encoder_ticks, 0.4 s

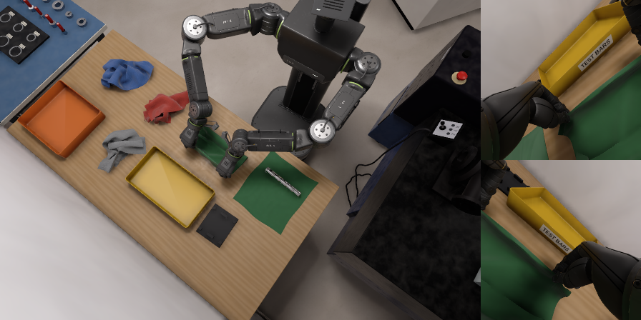R joints 104 43 -121 92 -119 48 -109, 627 -232 870, 2 0 -100, 100 -10 2, 0, tips 12 35 105, 18 42 106, 2 41 106, -11 38 102, -24 40 92. L joints 84 4 -92 63 52 -65 64, 649 -58 870, 2 0 -100, -100 10 -2, 0, tips 13 -34 105, 18 -42 106, 3 -39 106, -11 -38 102, -24 -40 92. Torso joints 648. Base. Camera 874 176 2095, -24 -16 -96, -55 84 0
3226,2543,670,3094,693,2595,806,0,12,35,105,18,42,106,2,41,106,-11,38,102,-24,40,92,3003,2088,997,2766,2636,1313,2772,0,13,-34,105,18,-42,106,3,-39,106,-11,-38,102,-24,-40,92,648,0,0,2048

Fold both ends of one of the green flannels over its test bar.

3234,2548,671,3106,697,2604,805,0,18,73,80,15,19,93,5,29,98,-11,38,102,-23,41,92,3008,2096,1001,2784,2640,1300,2775,0,19,-73,80,15,-19,93,5,-29,99,-11,-39,102,-24,-41,92,648,0,0,2048
